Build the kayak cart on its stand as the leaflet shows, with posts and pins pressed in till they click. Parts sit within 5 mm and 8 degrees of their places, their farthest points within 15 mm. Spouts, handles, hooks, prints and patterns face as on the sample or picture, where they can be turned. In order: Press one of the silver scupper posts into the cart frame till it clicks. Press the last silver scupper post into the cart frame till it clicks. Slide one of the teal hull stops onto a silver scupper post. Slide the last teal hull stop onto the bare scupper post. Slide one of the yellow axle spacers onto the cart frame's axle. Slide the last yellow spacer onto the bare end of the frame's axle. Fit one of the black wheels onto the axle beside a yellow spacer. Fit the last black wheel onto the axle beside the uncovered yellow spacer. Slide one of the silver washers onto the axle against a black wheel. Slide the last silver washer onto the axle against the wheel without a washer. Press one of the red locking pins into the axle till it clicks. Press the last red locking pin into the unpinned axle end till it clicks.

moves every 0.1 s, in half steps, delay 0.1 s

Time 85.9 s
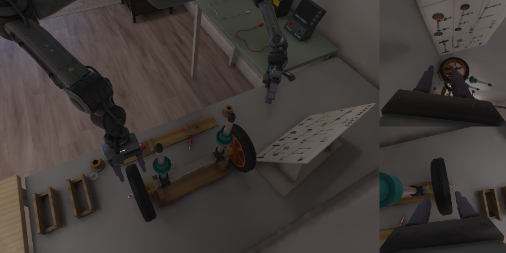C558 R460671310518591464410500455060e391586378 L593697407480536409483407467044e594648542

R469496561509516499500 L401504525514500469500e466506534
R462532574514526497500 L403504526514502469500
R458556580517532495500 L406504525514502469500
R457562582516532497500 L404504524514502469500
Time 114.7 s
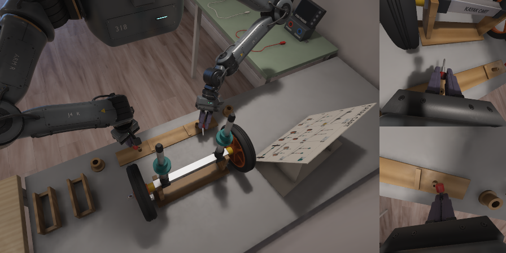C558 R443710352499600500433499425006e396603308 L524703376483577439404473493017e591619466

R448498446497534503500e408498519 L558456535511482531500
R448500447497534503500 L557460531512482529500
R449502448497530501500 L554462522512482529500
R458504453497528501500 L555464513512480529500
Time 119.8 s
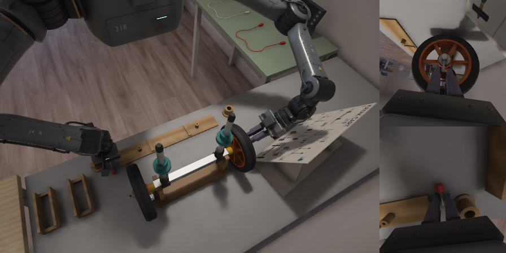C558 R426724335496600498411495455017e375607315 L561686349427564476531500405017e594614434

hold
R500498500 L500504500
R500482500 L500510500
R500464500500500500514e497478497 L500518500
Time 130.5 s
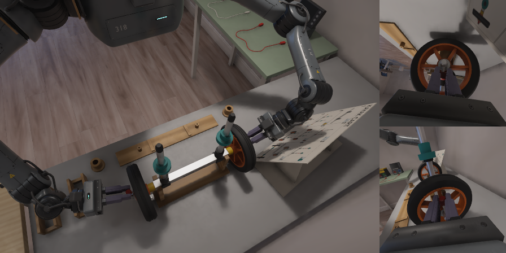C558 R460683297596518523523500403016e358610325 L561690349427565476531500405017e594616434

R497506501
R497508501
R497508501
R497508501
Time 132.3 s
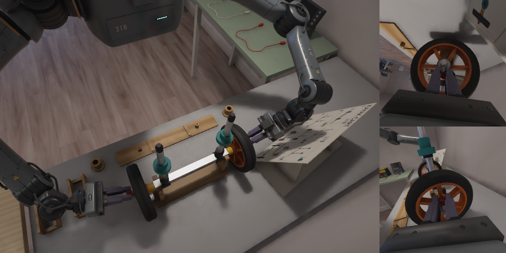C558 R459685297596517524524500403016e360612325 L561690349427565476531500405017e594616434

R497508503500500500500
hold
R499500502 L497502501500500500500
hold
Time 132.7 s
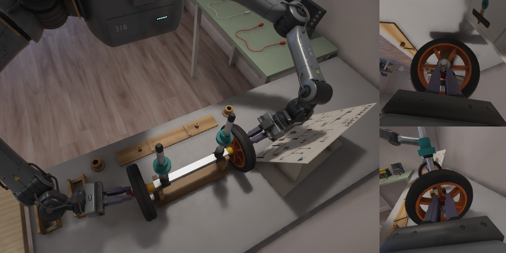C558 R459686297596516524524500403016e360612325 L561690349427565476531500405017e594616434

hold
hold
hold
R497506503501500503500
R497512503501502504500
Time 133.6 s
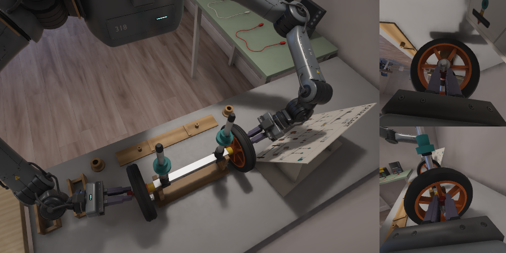C558 R460687297596518523523500403016e360612325 L561690349427565477531500405017e594616434

hold
hold
R494508504503500503500
R497502503502500501510 L497502501500500500510
R497500501
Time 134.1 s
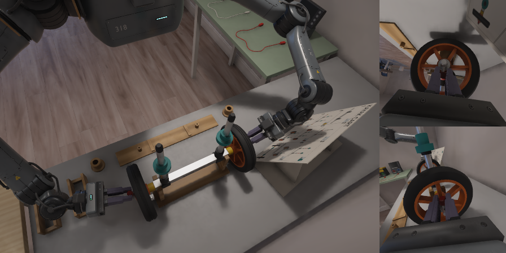C558 R459687297596517522523500403016e360613325 L561690349427565477531500405017e594616433

hold
hold
hold
R500500500
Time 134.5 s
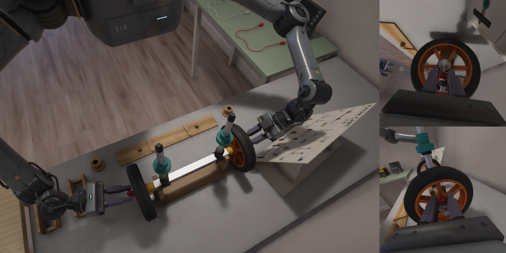C558 R459687297596518523523501403026e360612325 L560690349427565477531500405027e594616433

R498500499 L504498501
R484498497 L513488504
R469494492500500500534 L525478508500500500534
R459492489 L532472510
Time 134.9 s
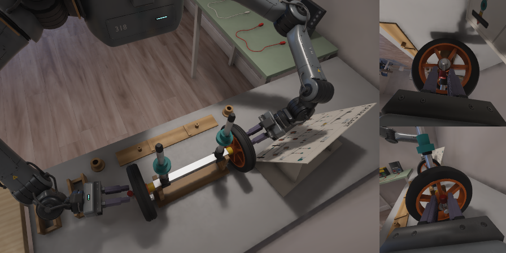C558 R456687297596518523523501403040e358611326 L563687350427565477531500405027e594614434

R451490489 L537468514
R441490487 L544462514
R435490486 L548458515e514458502
R444490486 L544460514e514454502
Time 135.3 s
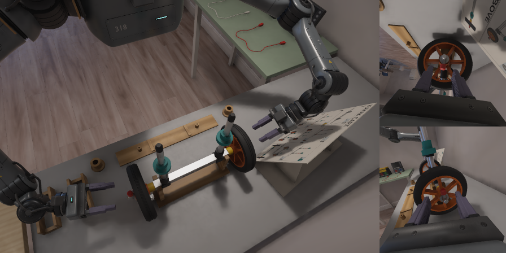C558 R445685294596518523523501403060e354609328 L571680353428565476531500405054e596611435

R456490488 L534468511e511464499
R469494492 L523480507e508476496
R478496495 L515488505e506484496
L508494502
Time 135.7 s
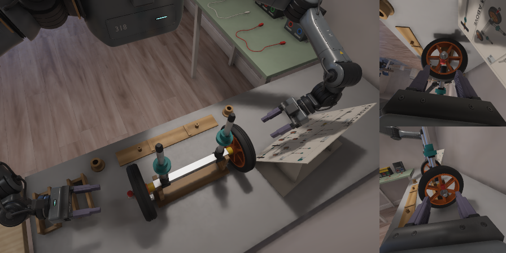C558 R436683292596518523523501403060e350607330 L578674355427565477531500405061e598602436

R498500499
hold
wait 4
R503500499
hold
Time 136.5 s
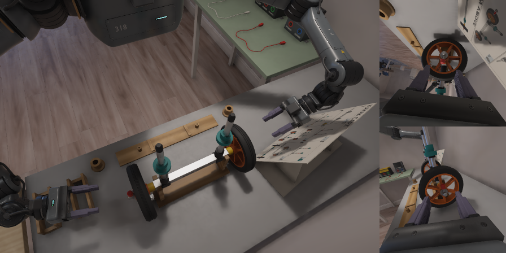C558 R435683292596518523523501403060e351607330 L579674355427565477531500405061e598602436

R501500498
hold
hold
hold
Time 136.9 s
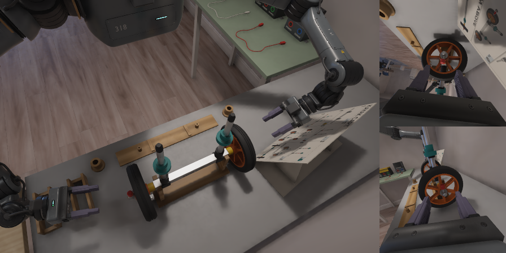C558 R436683291596518523523501403060e351607330 L579674355427565477531500405061e598602436

hold
hold
hold
hold
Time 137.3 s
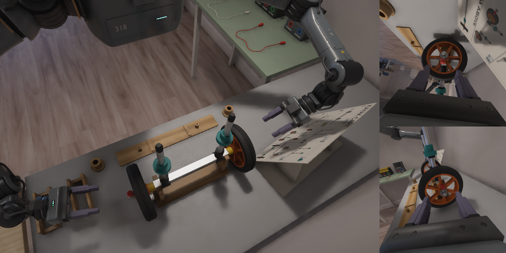C558 R436683291596518523523501403060e351607330 L579674355427565477531500405061e598602436

hold
hold
hold
hold
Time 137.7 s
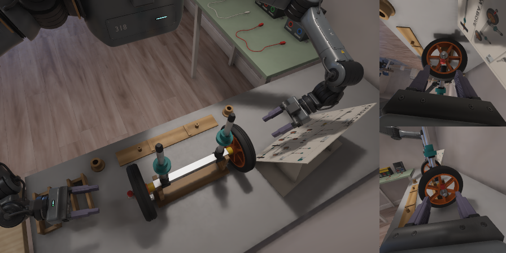C558 R436683291596518523523501403060e351607330 L579674355427565477531500405061e598602436

done
